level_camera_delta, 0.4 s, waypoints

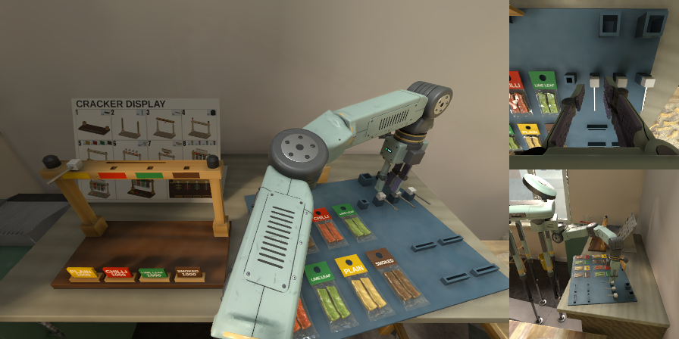R 381 404 483, 0 100 0, 98 0 22, 32. Base. Head -20 36. Camera 494, 0 59 81, 100 0 0

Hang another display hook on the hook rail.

R501535502501501500500 B500500500 E499500
